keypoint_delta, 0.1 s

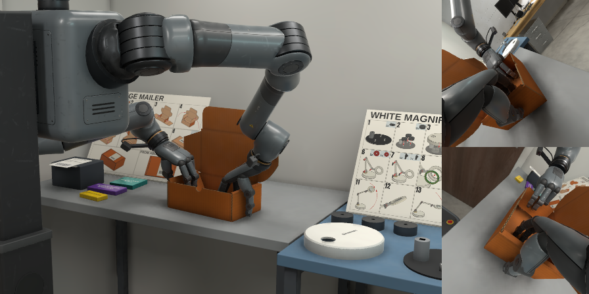R 46 475 1612, 3 100 0, -79 2 61, 59, tips 17 10 124, 27 89 124, 6 81 124, -13 40 66. L -104 446 1712, 23 97 5, -80 16 58, 22, tips 17 -27 122, 25 -66 124, 6 -65 125, -13 -41 62. Base. Camera 494, 0 19 98, 100 -1 0

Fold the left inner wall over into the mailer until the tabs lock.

R500516501504497496511504491t500501500i500495501m500501501r500500500 L500503505513497489487503508t501492499i500506499m500508497r500500498 B500500500
